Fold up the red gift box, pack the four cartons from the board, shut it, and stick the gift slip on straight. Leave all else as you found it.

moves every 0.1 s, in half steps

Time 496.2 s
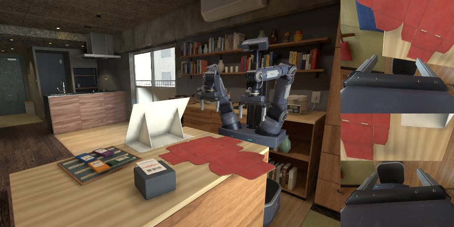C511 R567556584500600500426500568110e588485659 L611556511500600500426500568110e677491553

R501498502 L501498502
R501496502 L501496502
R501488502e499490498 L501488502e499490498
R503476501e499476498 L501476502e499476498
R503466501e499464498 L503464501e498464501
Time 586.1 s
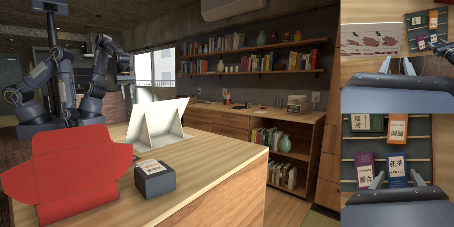C511 R393592474537588472439500421072e359465510 L438525527511598482416500446035e387434593

R497498499500500500477
hold
hold
hold
hold
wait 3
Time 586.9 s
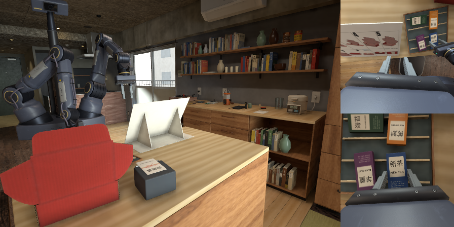C511 R393592474537588472439500421055e359465510 L438525527511598482416500446035e387434593

R498492501
R498482501
R498462501
R498440501
R498444501
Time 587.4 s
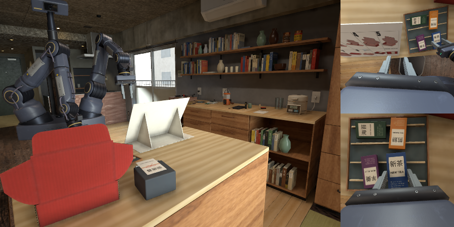C511 R393585474537588472439500421055e354459510 L438525527511598482416500446035e387434593

R498470501
R497492499
hold
hold
hold
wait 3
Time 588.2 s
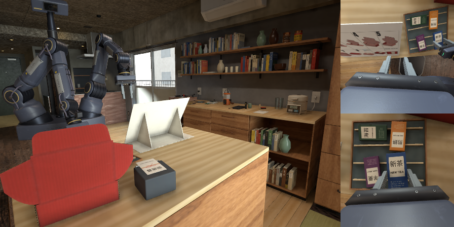C511 R393581473537588472439500421055e351456511 L438525527511598482416500446035e387434593

R510458477500504500500
R524424447500508500500
R540434413500514500500
R553474390500516500500
R560494376499518498500
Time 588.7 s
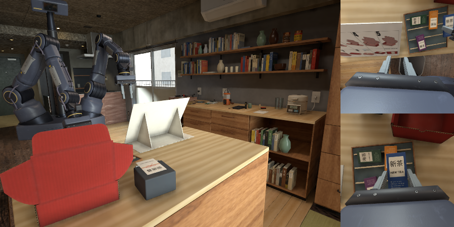C511 R403570453533589468431500428055e346453502 L438525527511598482416500446035e387434593

R562498376499518498500
R559498379497516499500
R560498376497518499500
R559498379499518498500
R558500382499516498500
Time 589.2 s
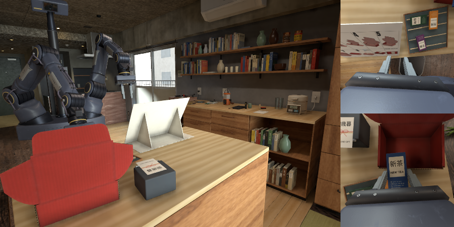C511 R420570420528589463420500440055e354469484 L438525527511598482416500446035e387434593

R554516389499514498500
R549534402499512498500
R534562434499508498500
R516588470
R505594491
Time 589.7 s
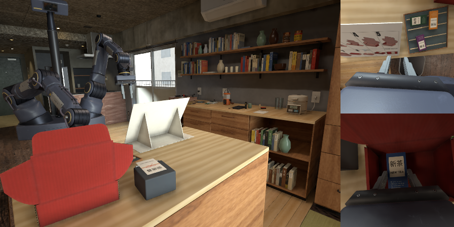C511 R429586402525589461416500446055e360496470 L438525527511598482416500446035e387434593

R502582499
R499552503
hold
R496500502
hold
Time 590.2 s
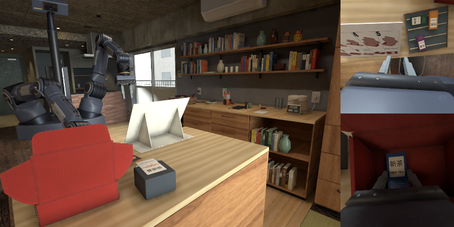C511 R429595402526588461416500446055e361506469 L438525527511598482416500446035e387434593

R498500501500500500514
R498500501500500500511
hold
hold
hold
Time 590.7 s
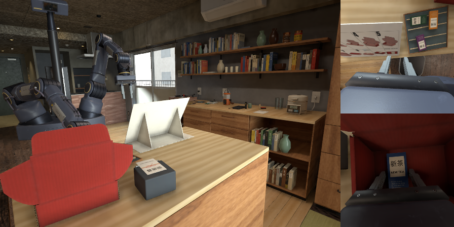C511 R429595402525588461416500446067e361506469 L438525527511598482416500446035e387434593

hold
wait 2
R498498501
R496458502
R495404504
R498376520498492501500
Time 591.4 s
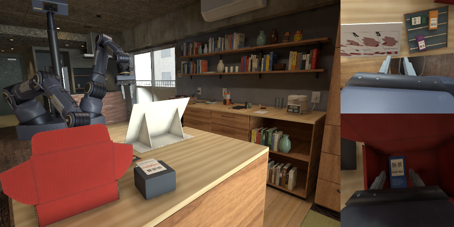C511 R429582402526588461416500446066e360498470 L438525527511598482416500446035e387434593

R494388543496478502500
R500426563494458502500
R508470572495444504500
R513494575493436505500
R516498576493434503500
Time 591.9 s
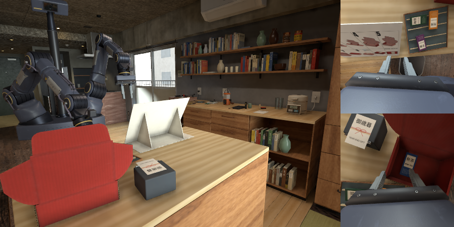C511 R431570420539587471449494414066e353476473 L438525527511598482416500446035e387434593

R515498578493432503500
R511498580493432503500
R512498582493432503500
R510498578493434505500
R508498579493434505500
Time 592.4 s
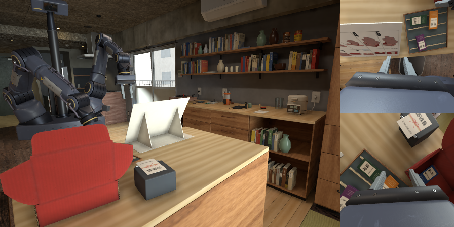C511 R435570441548588492509486401066e346473466 L438525527511598482416500446035e387434593

R509498581493434503500
R509498581493432503500
R507502581493432505500
R506516573495438504500
R505540565494446502500
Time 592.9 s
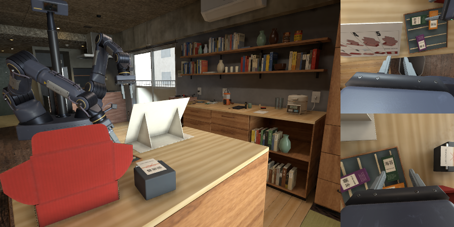C511 R437572462542589514563482425066e344479460 L438525527511598482416500446035e387434593

R502538542496464502500
R500516517500486500500
hold
R496498502500500500500
R496500502
